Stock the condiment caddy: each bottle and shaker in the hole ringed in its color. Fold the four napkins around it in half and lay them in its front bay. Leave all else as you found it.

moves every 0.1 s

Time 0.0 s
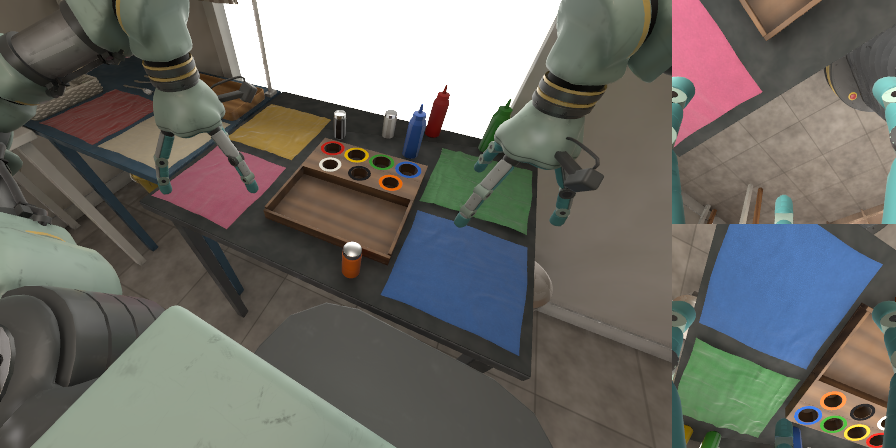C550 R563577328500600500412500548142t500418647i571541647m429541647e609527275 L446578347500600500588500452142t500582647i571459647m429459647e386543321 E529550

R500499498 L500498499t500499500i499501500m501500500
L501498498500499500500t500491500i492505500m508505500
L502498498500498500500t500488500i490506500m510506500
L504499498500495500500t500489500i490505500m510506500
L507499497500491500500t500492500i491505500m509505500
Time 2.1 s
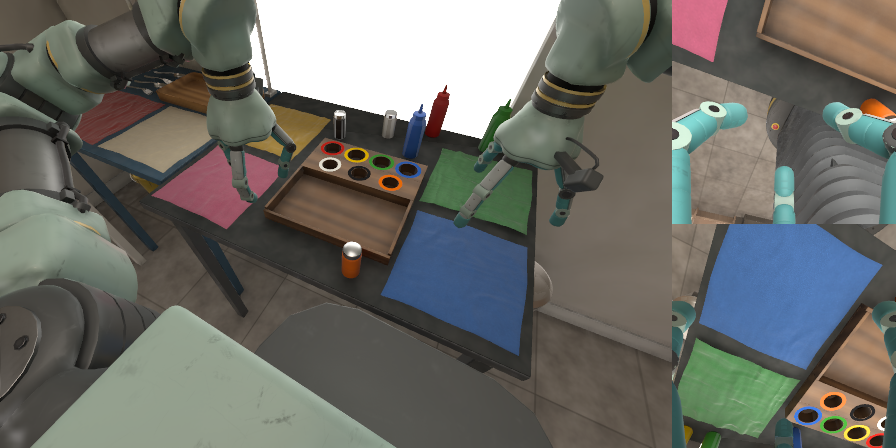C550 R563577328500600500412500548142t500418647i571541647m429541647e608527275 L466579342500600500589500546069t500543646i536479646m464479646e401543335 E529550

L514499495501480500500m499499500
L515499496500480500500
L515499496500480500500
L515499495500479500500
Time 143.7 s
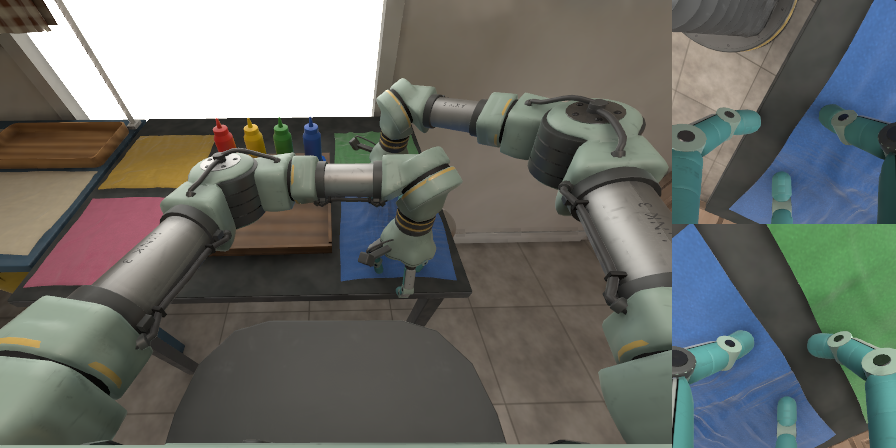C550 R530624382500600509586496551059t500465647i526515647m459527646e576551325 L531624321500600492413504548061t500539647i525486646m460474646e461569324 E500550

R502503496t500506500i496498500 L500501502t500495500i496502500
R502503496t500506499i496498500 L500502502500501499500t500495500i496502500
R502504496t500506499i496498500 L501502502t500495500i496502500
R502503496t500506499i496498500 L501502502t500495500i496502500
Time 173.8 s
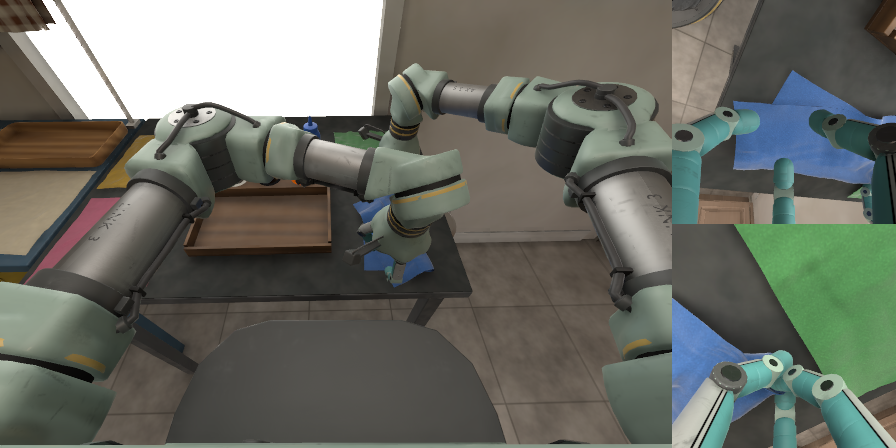C550 R535619386501600509586495551009t500499646i487501640m480513645e575546325 L526610325500597526413487548046t500531646i527485646m473484646e457553326 E500550

L526518504e523506496
L516521502
R499499498 L507521500
L501516499
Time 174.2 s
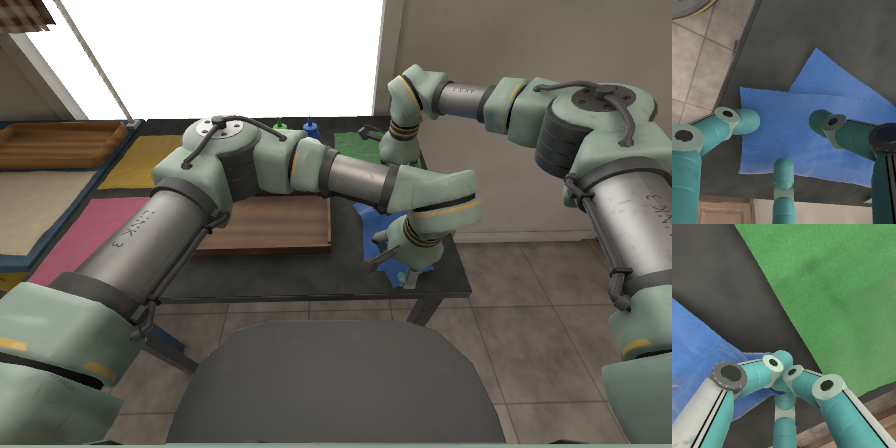C550 R535620386501600509586495551009t500499646i487501640m480513645e575546325 L532618326500597526413487548046t500531646i527485646m473484646e464556325 E500550

L499511499
hold
hold
hold
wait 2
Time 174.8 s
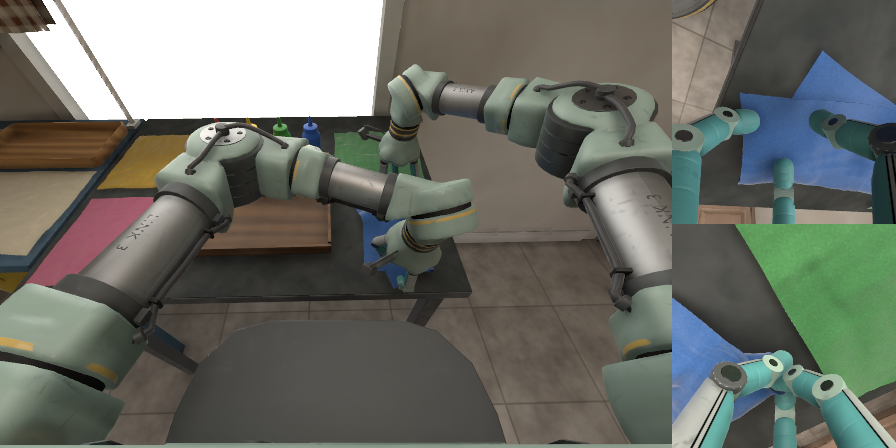C550 R535620386501600509586495551009t500499646i487501640m480513645e575546325 L532621326500597526413487548046t500531646i527485646m473484646e464558325 E500550

hold
L498498499
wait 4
L499499499
L499500500
L499501500
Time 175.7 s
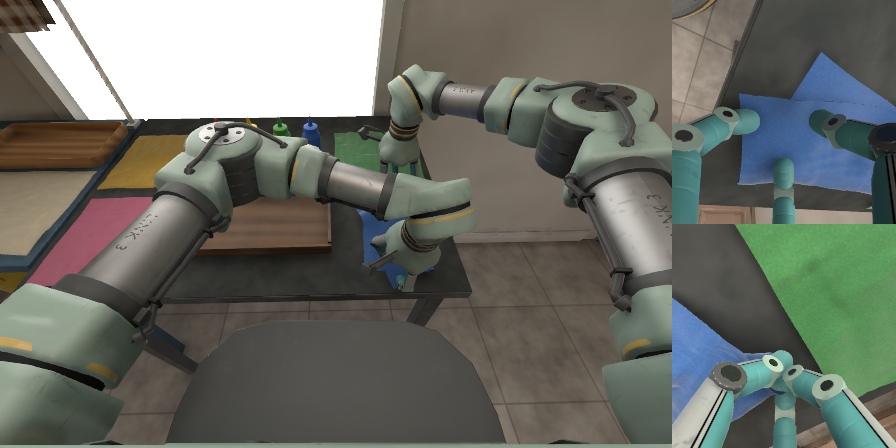C550 R535620386501600509586495551009t500499646i487501640m480513645e575546325 L531620326500597526413487548046t500531646i527485646m473484646e463558325 E500550

hold
L499501499
hold
L499501499
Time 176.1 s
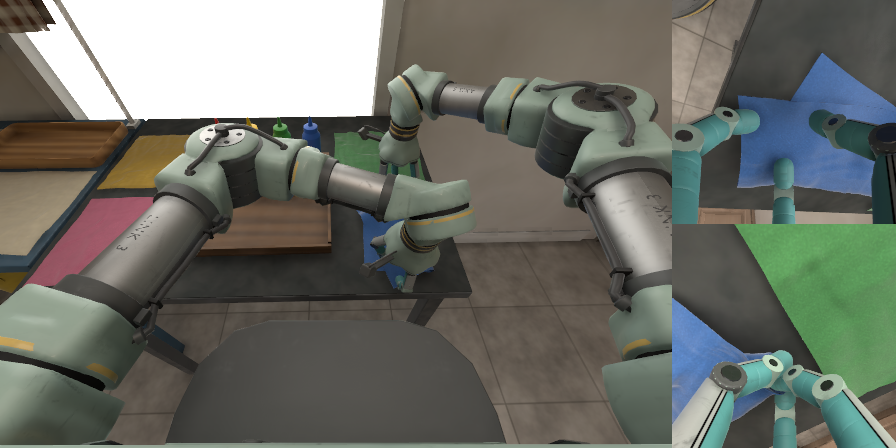C550 R535620386501600509586495551009t500499646i487501640m480513645e575546325 L531621326500597526413487548046t500531646i527485646m473484646e463559325 E500550

hold
hold
hold
L500499500
L500500500
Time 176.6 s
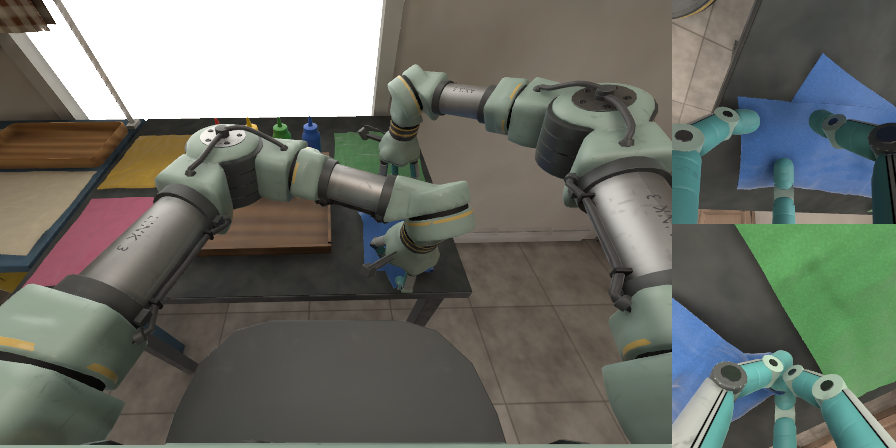C550 R535620386501600509586495551009t500499646i487501640m480513645e575546325 L531622326500597526413487548046t500531646i527485646m473484646e463559325 E500550

L499502500
L499502499
L499502499
hold
L499501500i501499501
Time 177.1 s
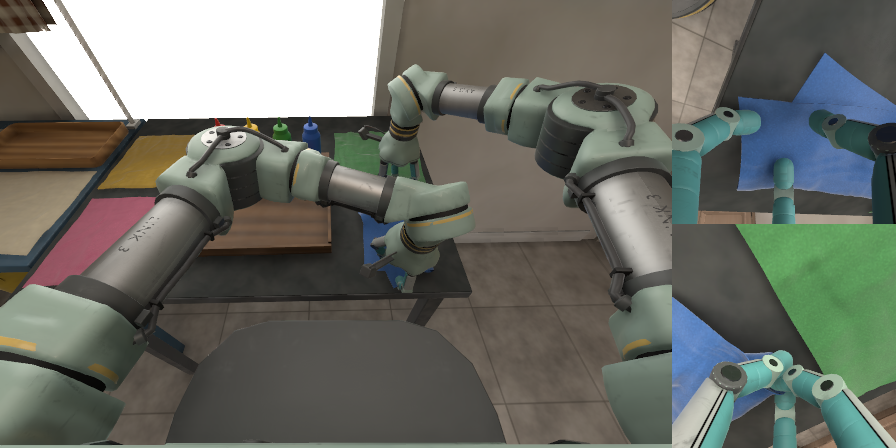C550 R535620386501600509586495551009t500499646i487501640m480513645e575546325 L532622326500597526413487548045t500531646i526485645m473484646e463560325 E500550

L498500500
L497500500i502498502
L495500501
L493500501
L490501502
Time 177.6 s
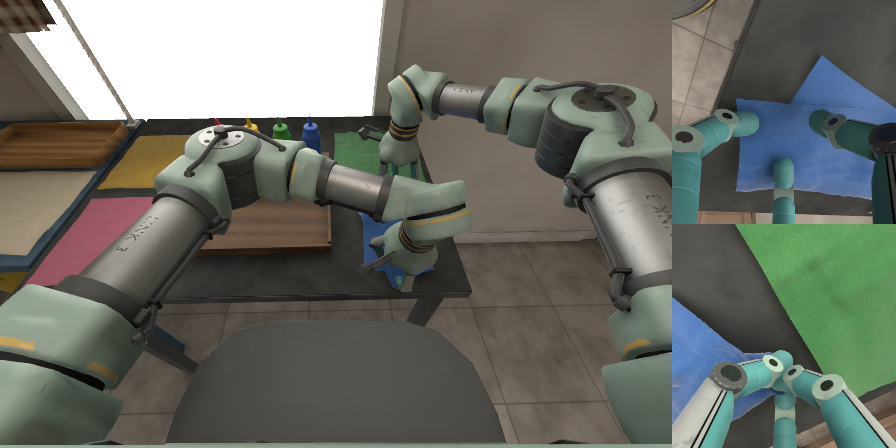C550 R535620386501600509586495551009t500499646i487501640m480513645e575546325 L531622326500597525413488548046t500531646i525483646m473484646e462560325 E500550

L488501502
L487500502i504503501
L486500502
L486500502i506505502
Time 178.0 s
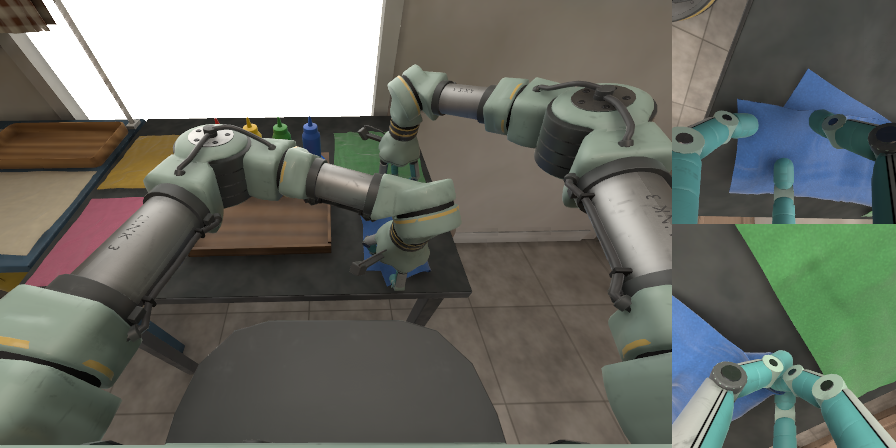C550 R535620386501600509586495551009t500499646i487501640m480513645e575546325 L528622327500597526413488548046t500531646i524482646m473484646e459560326 E500550

L487500502
L487500502i506504501
L487500502i506504501
L486500502i506503501
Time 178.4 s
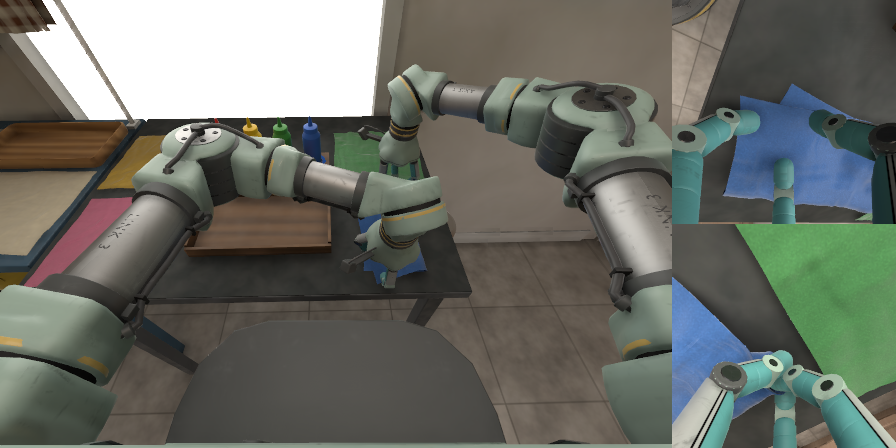C550 R535620386501600509586495551009t500499646i487501640m480513645e575546325 L523622328500597526413488548046t500531646i526485647m473484646e455559326 E500550

L487500502
L488500502
L490500501
L493500500
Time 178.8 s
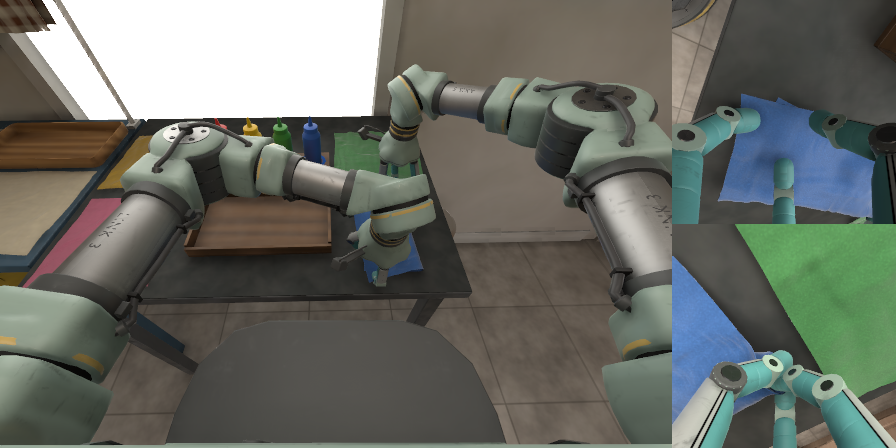C550 R535620386501600509586495551009t500499646i487501640m480513645e575546325 L520622329500597526413488548046t500531646i527486647m473484646e451559327 E500550

L495500500
L496500500i505501500
hold
Li504500500
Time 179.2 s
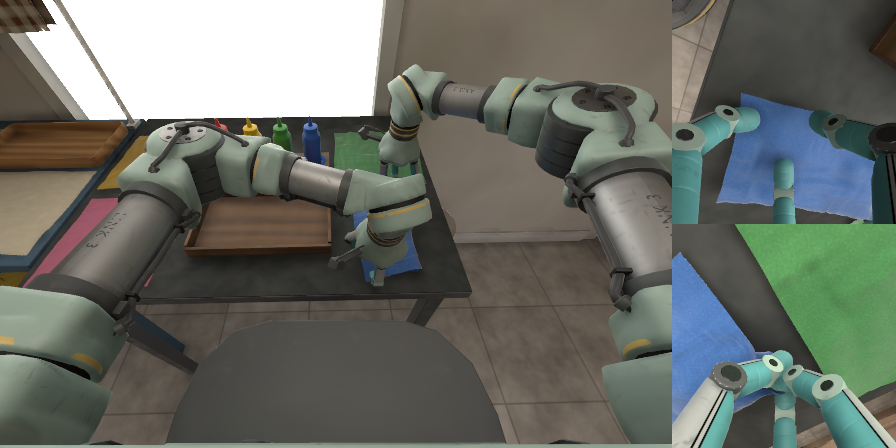C550 R535620386501600509586495551009t500499646i487501640m480513645e575546325 L519622329500597526413487548047t500531646i528486647m473484646e450559327 E500550

hold
hold
L499497499t500499500i499500500m502501500
L499494499t500495499i493503498m506504498
L502489499499500500500t500499500i498500500m502501500
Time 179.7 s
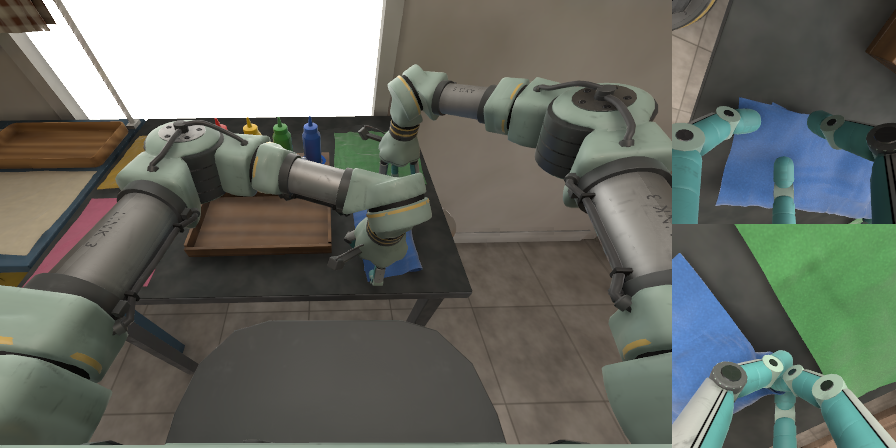C550 R535620386501600509586495551009t500499646i487501640m480513645e575546325 L519621329500597526413487548040t500528646i525487645m476486646e450559327 E500550

L507485498497499500500t500495499i493503498m506504498
L516487497494499500500t500500501i499500500m501500500
L523491496491499500500t500501501i501499501m498499501
L528495496488499501500
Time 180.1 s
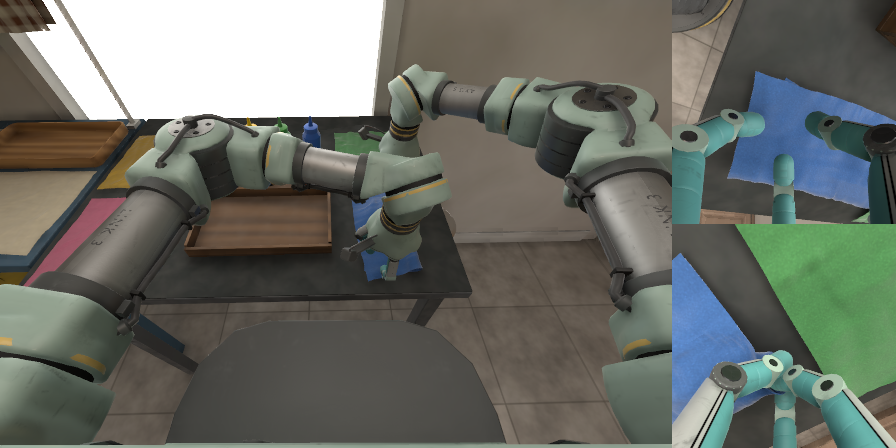C550 R535620386501600509586495551009t500499646i487501640m480513645e575546325 L525617328499598518413491548039t500528647i524487646m477486646e455557326 E500550

L528496496487499501500
L528497496488498501500
L528497496488498500500
L528498496488498500500
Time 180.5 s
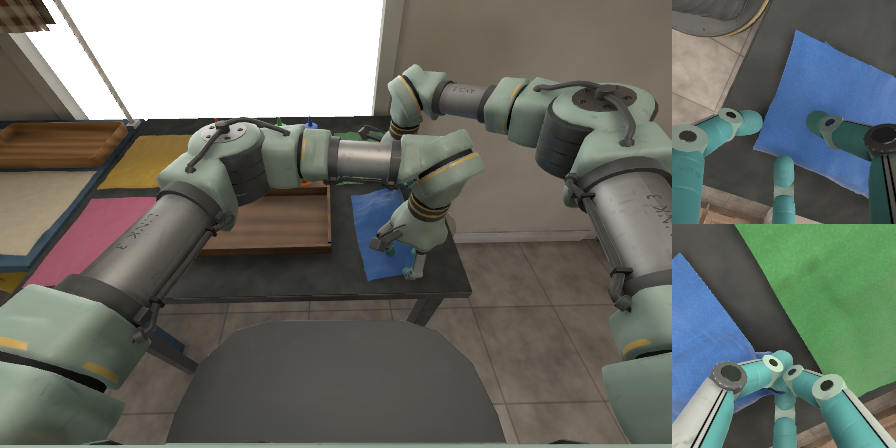C550 R535620386501600509586495551009t500499646i487501640m480513645e575546325 L535617327498600502412497547041t500529647i525486646m475486647e465558325 E500550

L527500496488499500500
L520507496492499500500
L511513497495500500500
L503514498
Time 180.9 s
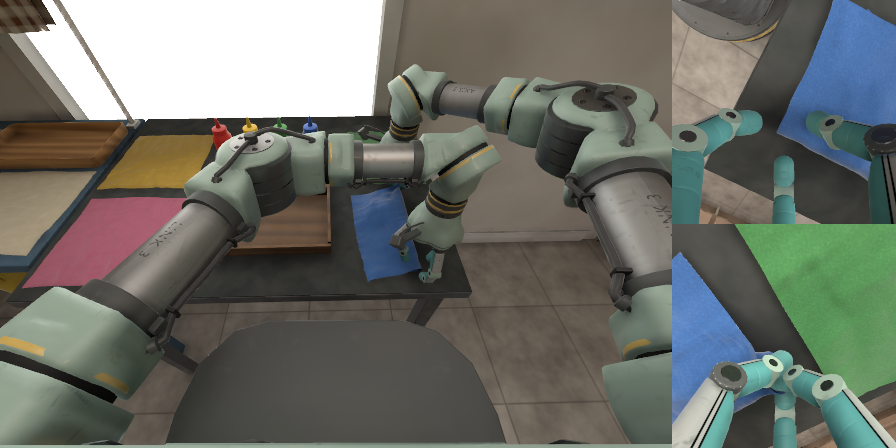C550 R535620386501600509586495551009t500499646i487501640m480513645e575546325 L542620326497600491411502546041t500529647i525486646m475486647e473560322 E500550

L500509500
L499504500
L499501499
hold
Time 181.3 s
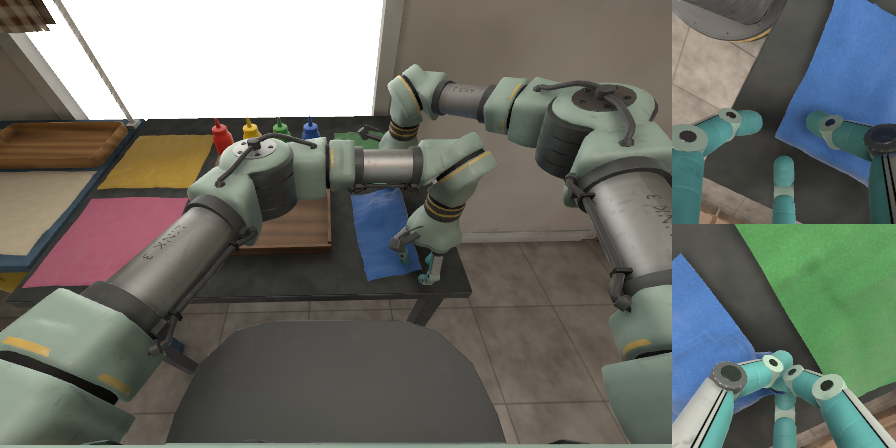C550 R535620386501600509586495551009t500499646i487501640m480513645e575546325 L542622326497600491411502546041t500529647i525486646m475486647e474562322 E500550

hold
hold
L499500499
L499503499
L499505499
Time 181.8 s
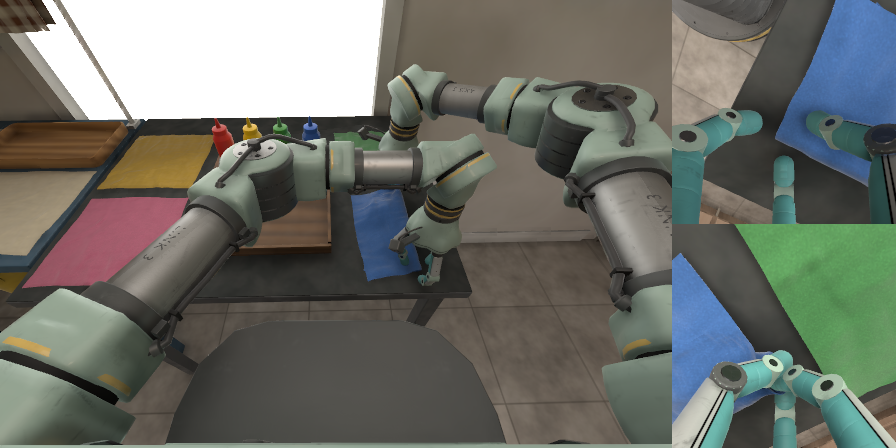C550 R535620386501600509586495551009t500499646i487501640m480513645e575546325 L542623326498600491411502546041t500529647i525486646m475486647e474562322 E500550

L499504499
L499502499
L498502498
L498501498
Lm499499501
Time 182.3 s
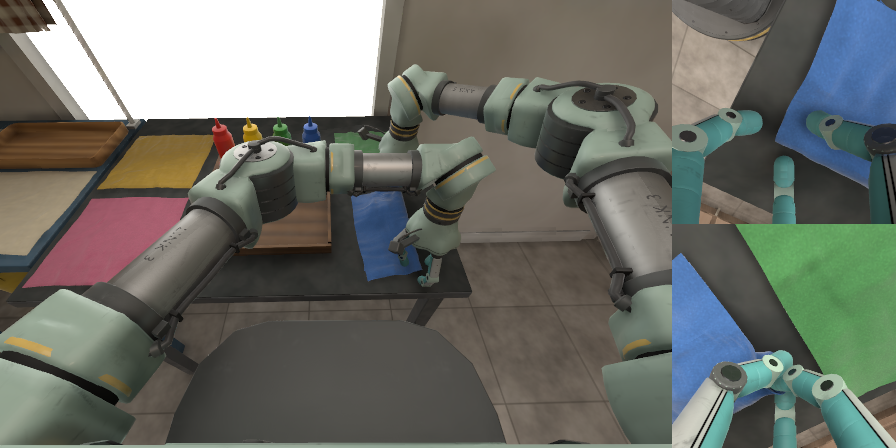C550 R535620386501600509586495551009t500499646i487501640m480513645e575546325 L542623326498600492411502546041t500529647i525486646m475486646e474563322 E500550

L499500499
Lm499499501
Lm498499501
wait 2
L498500499t500491500i493504500m506504501
L497500500t500488500i490506500m509506500
L495501500t500488500i490506500m510506500
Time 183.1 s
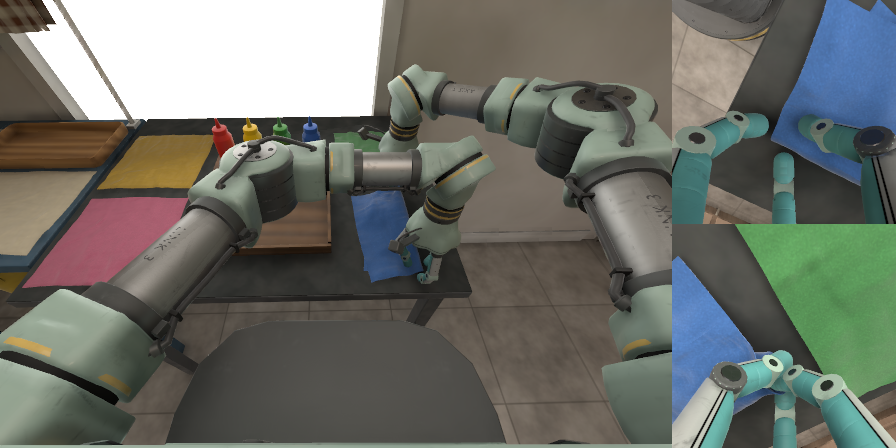C550 R535620386501600509586495551009t500499646i487501640m480513645e575546325 L542623326498600492411502546027t500520647i518490647m480488647e474563322 E500550

L494501500t500494500i495502500
L494500500t500496500i495502500
L494500500t500499499i498501499m501501499
L495500501t500496498i494504497m505503497
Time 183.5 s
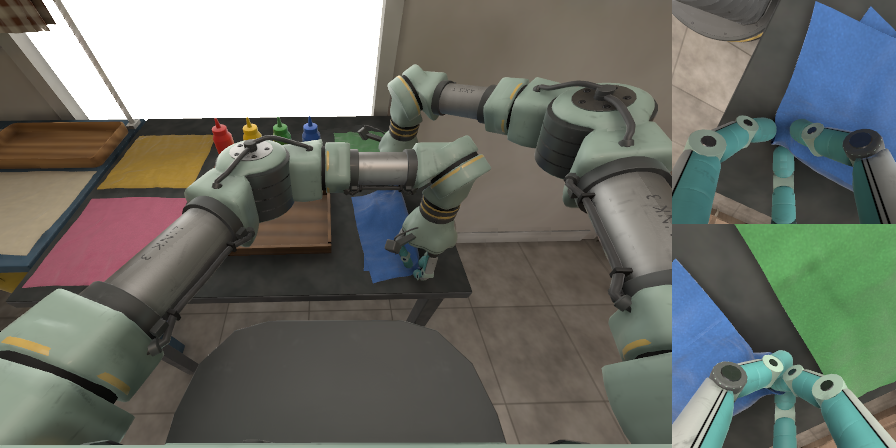C550 R535620386501600509586495551009t500499646i487501640m480513645e575546325 L541624326498600491411502546015t500514646i513492646m485491646e472563322 E500550

L495500501t500493497i491506495m509506495
L495500501t500492497i490506495m510506495
L495500500
L496500500
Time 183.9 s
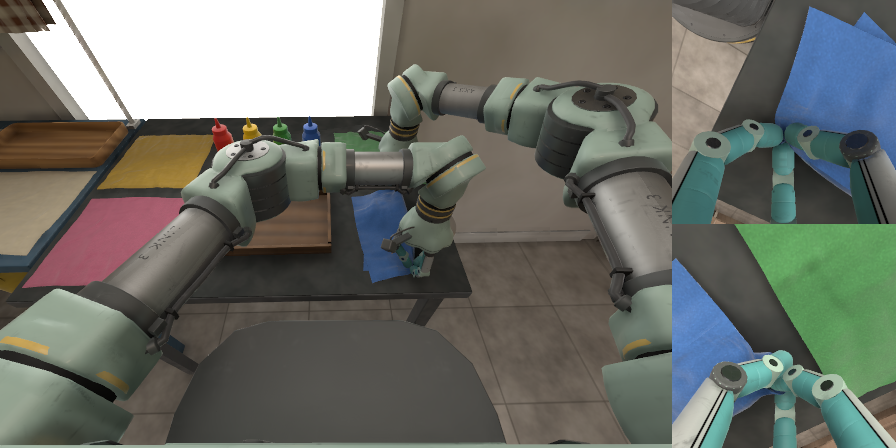C550 R535620386501600509586495551009t500499646i487501640m480513645e575546325 L539624327498600491411502546004t500510644i508495644m491494643e471563322 E500550

L497500500
L497500500
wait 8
R499498499 L498499499
R499497499 L498497499
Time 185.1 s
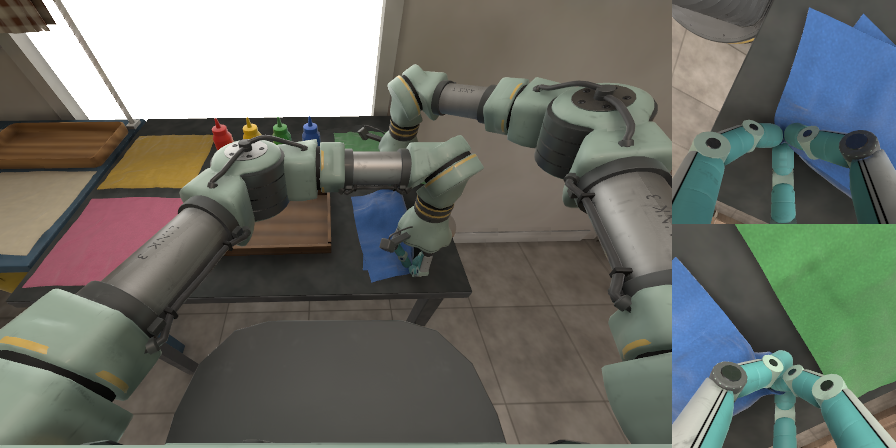C550 R535620386501600509586495551009t500499646i487501640m480513645e575546325 L539624327498600491411502546004t500509644i508494644m491494643e471563323 E500550

R499496498 L498494500
R499494498 L499491500
R499493498 L500489499t500496498m505504498
R500493498 L500488499
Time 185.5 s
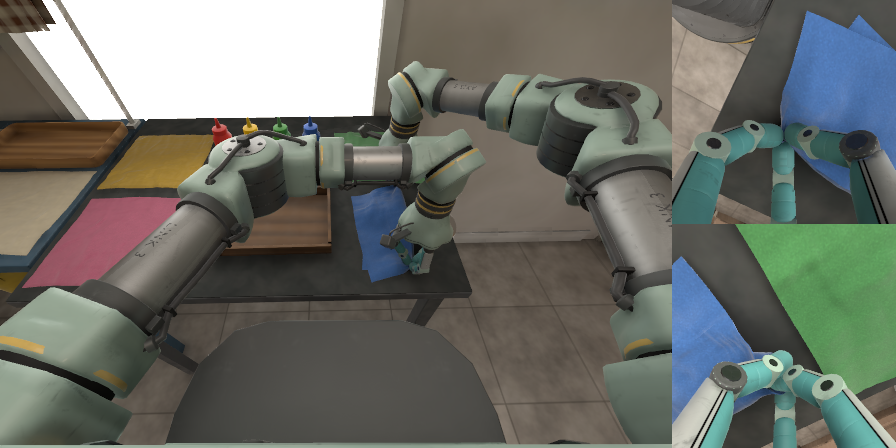C550 R535618386501600509586495551009t500499646i487501640m480513645e575545325 L539621327497600491411502546003t500510644i507495644m492495643e471562323 E500550

R500494498 L499488498
R500494498 L499488499t500495498i494504497
R499494498 L499488499
R499494498 L499489499m505503497
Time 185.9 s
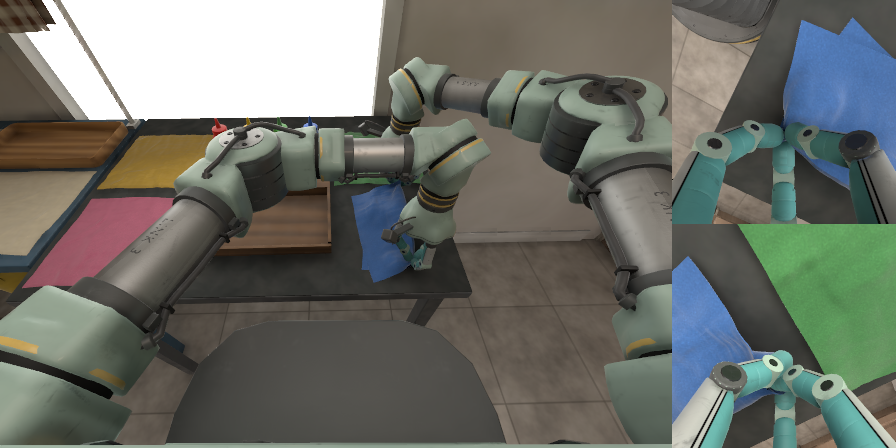C550 R535617386501600509586495551009t500499646i487501640m480513645e576544325 L539618327497600491411502546003t500510645i507495644m492495644e470559323 E500550

R499495498 L499491499
R499495498 L499494499
L499496500
L499497499
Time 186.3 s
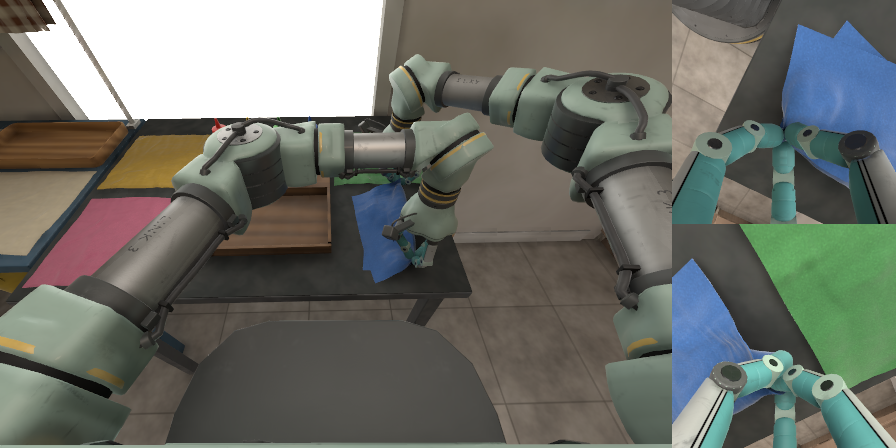C550 R535615386501600509586495551009t500499646i487501640m480513645e576544324 L539616328498600491411502546003t500510645i507495644m492495644e470558323 E500550

hold
hold
hold
R499497498 L499497499
R499495498 L499496499
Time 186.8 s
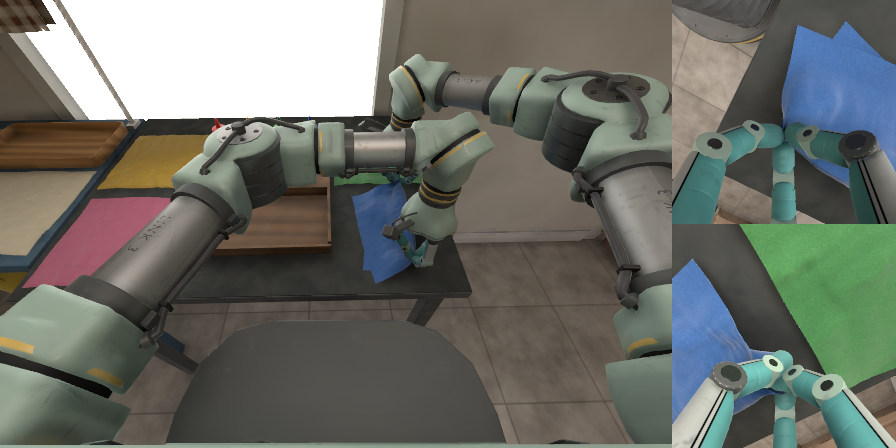C550 R535615386501600509586495551009t500499646i487501640m480513645e576544324 L539615327497600491411502546003t500510645i507495644m492495644e471557323 E500550

R500492498 L499492499
R500488499 L499489499
R500484498 L499484499
R499481498 L499481499
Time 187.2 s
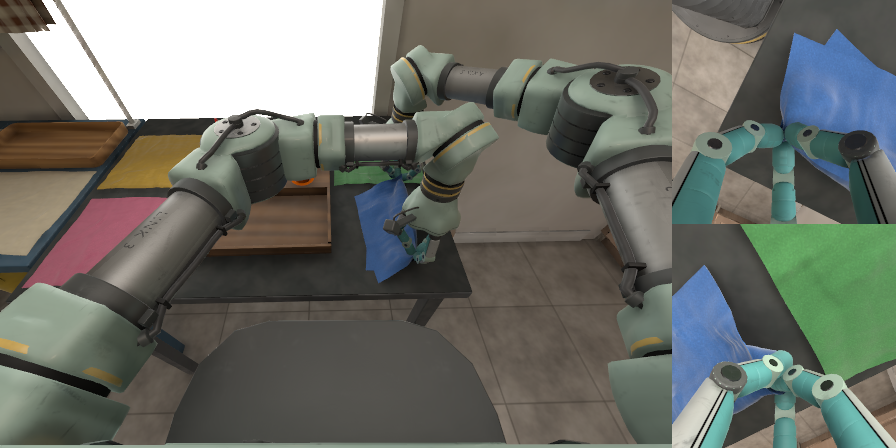C550 R535611386501600509586495551009t500499646i487501640m480513645e576541324 L539612328497600491411502546003t500510645i507495644m492495644e471555323 E500550

R499479498 L499479499
R499478498 L499478498
R499479498 L499478498
R499478498 L499478499
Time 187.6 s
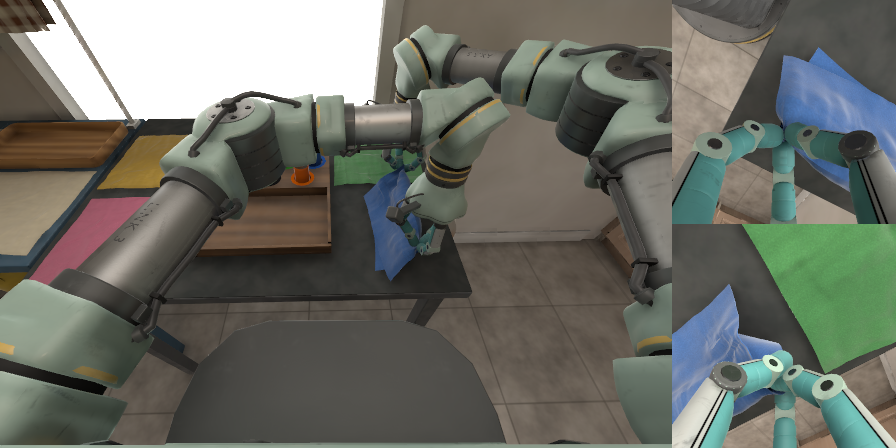C550 R535604385501600509586495551009t500499646i487501640m480513645e576537324 L539604327498600491411502546003t500510645i507495644m492495644e471550323 E500550

R499479498 L499479499
R499478499 L499478499
R499478499 L499478499
R499479498 L499478499
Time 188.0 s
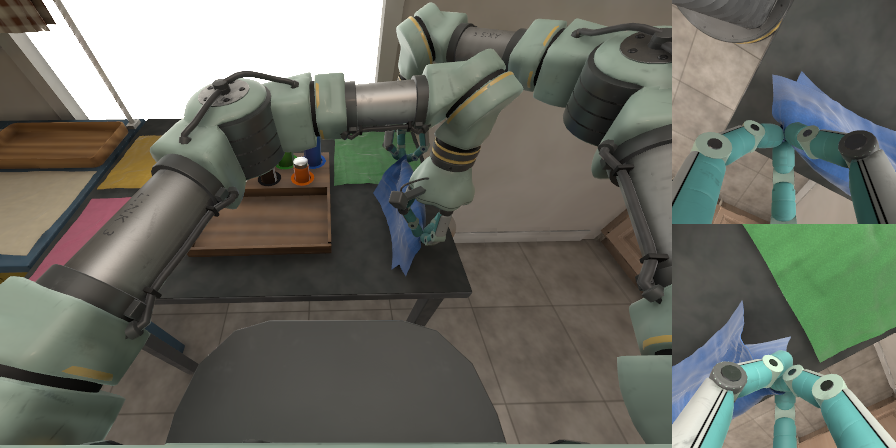C550 R535598385501600509586495551009t500499646i487501640m480513645e576533323 L539598328498600491411502546003t500510645i507495644m492495644e471544323 E500550

R499481498 L499482498
R499485497 L499485498
R499489498 L499489499
R499492498 L499492499
